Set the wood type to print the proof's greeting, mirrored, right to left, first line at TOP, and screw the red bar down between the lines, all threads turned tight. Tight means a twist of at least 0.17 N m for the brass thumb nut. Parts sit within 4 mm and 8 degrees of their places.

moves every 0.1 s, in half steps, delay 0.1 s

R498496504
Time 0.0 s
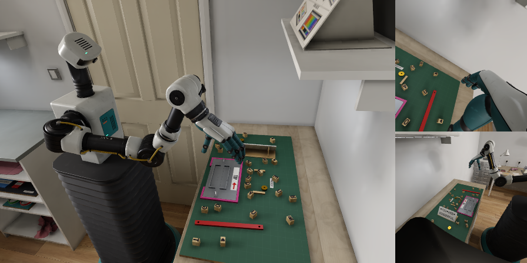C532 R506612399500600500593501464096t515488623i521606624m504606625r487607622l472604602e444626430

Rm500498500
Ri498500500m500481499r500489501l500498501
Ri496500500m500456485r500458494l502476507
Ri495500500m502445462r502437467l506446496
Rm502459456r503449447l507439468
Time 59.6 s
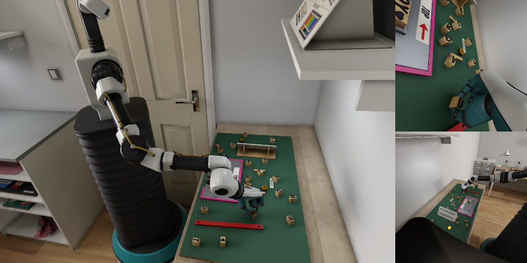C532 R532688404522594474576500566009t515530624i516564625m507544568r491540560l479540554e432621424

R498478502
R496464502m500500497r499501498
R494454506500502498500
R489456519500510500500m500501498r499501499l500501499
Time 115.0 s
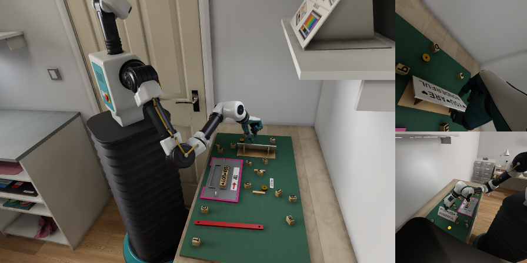C532 R553667501530594482548502588017t515524625i515569625m507544574r490540566l479539560e469642441

R588500563502420500500
R580504559502426502500
R565516552502436500500
R551528543502448500500
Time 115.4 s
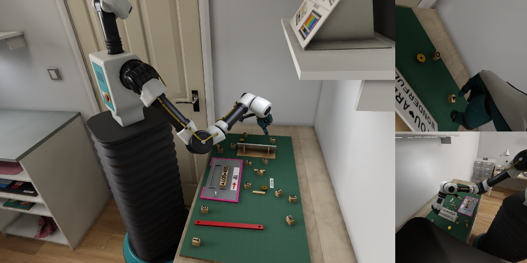C532 R571668514534594500496501600017t515524625i515569625m507544574r490540566l479539560e488637458

R540542534500458500500
R532544526500466498500
R523544521500474498500
R511532511500484498500
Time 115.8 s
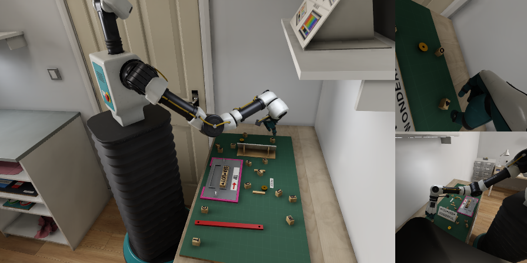C532 R580675522531594512465500594017t515524625i515569625m507544574r490540566l479539560e499628475

hold
hold
R496496498
hold
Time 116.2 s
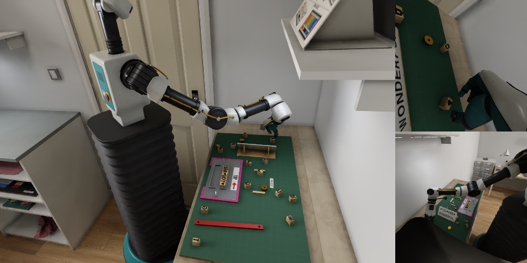C532 R582680523531594514459500591017t515524625i515569625m507544574r490540566l479539560e502624480

hold
hold
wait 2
R494494500
R492494498
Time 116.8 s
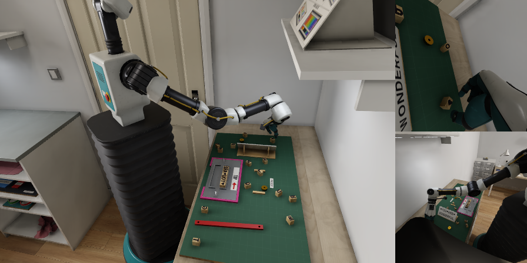C532 R582680523531594514459500591017t515524625i515569625m507544574r490540566l479539560e503624481

hold
hold
hold
R498504502
R498512502500498500500
